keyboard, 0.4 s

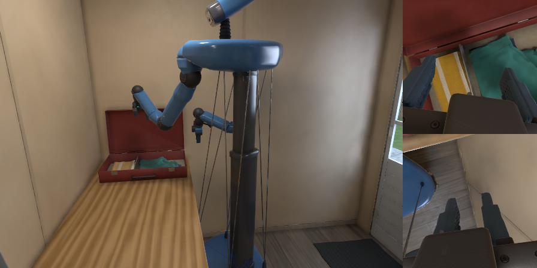R -34 556 1824, -3 94 34, -9 -34 93, 31. L -434 382 1862, -5 86 50, 92 23 -31, 86. Base. Camera 785, -1 27 96, 100 2 0

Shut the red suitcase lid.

R> d31 f6 w19 L> a5 r38 w58 k1 q10 l6
